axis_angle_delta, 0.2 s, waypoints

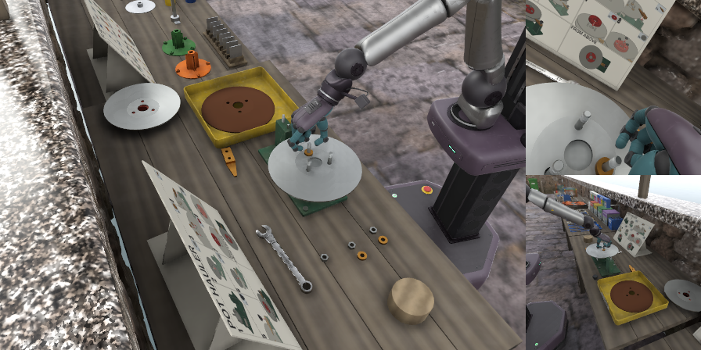R 614 94 905, -2 9 -100, 98 20 0, 21, tips 17 22 106, 17 72 108, 7 44 74, -10 40 66, -21 39 59. Base. Camera 916 858 1674, -16 -66 -73, -98 22 1

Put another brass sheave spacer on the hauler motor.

position: -0.4 1.7 3.9; rotation: -0.33 -0.11 0.94 1.1; thumb: 0.0 0.0 0.0; index: 0.0 0.0 0.0; middle: 0.0 0.0 -0.1; ring: 0.0 0.0 0.0; little: 0.0 0.0 0.0
base: 0.0 0.0 0.0
